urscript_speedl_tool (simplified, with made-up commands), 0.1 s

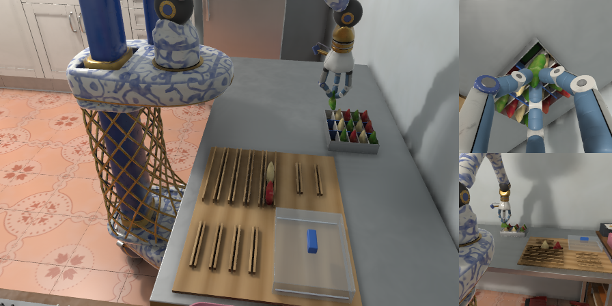R 339 512 1019, 7 99 11, 98 -9 16, 10, tips 0 -12 146, 12 6 146, -11 6 146. Base. Camera 629, 1 60 80, 100 -2 0

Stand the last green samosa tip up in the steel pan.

speedl(in_tool([0.003, -0.003, 0.074, -0.01, -0.01, 0.09]), a=5)
rq_move(255)
set_thumb([0.000, 0.000, 0.000])
set_index([0.010, 0.009, 0.010])
set_middle([-0.019, -0.007, 0.007])
set_base([0.000, 0.000, 0.00])
